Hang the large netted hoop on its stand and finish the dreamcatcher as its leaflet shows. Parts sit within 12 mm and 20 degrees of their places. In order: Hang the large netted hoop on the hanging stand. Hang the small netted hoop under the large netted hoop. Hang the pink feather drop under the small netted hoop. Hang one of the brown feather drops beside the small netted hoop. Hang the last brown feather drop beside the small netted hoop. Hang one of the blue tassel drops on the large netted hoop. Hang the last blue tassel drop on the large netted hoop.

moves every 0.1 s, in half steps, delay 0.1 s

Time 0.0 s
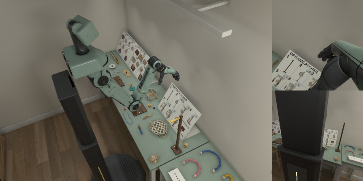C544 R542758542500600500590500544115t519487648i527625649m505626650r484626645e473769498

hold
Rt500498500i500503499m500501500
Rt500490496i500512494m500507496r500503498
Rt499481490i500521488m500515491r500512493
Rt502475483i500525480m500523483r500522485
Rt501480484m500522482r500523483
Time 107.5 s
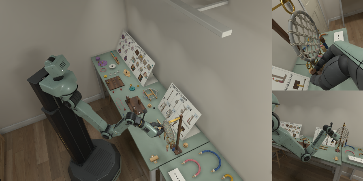C544 R525810467568556547539527412005t520538649i522571651m508553582r486550573e418839485

R499508498487500492500
hold
hold
hold
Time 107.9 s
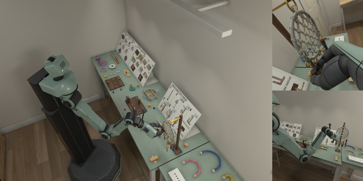C544 R525811467570556544540520411005t520538649i522571651m508553582r486550573e415841487

hold
hold
R500502500
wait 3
R500502500t500503499i500497499
R500504500t500501500i500499500
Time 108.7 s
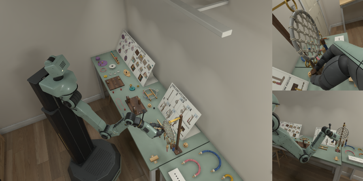C544 R525812467570556544540520411005t520538649i522571651m508553582r486550573e415842487

R500504497t500499500i500501500
hold
Rt500499500i500501500
Rt500499500i500501500
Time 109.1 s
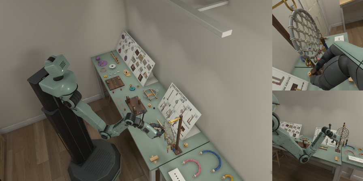C544 R525812467570556544540520411007t520537649i522572651m508553582r486550573e415842487

R496498498t500496500i499504500
R488498494t500493500i499508499m500500503r500499503
R476500488t500496500r500499505
R464500484t500499500i499504500m499501504r500499505
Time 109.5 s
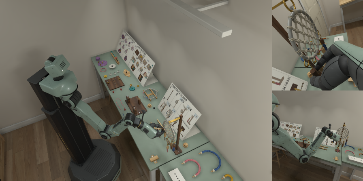C544 R523812466570556544540520411014t520532649i521578650m508553584r486549575e413842486

R449496477t500501500m499500503
R436494470t500501500m500500503r500500502
R428490465
R425488465m500500502
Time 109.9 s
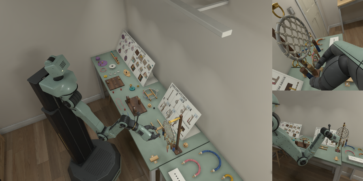C544 R511811460571556544540520410016t520532649i520581651m508553587r486548579e407845483

R435486471m500500502
R448488476
R463492482
R477494489
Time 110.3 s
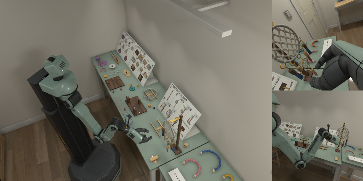C544 R497809454571556544540520410015t520532649i520581651m508552589r486548579e402847480

R491496494
hold
R500500500
hold
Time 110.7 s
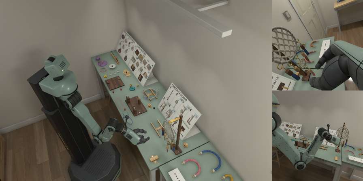C544 R495808453570556544540520411015t520532649i520580651m508553589r486548579e402847479

hold
hold
hold
hold
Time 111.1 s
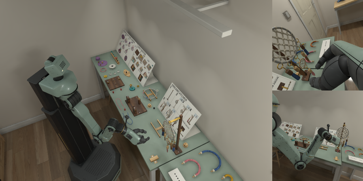C544 R495808453570556544540520411015t520532649i520580651m508553589r486548579e402847479

hold
hold
hold
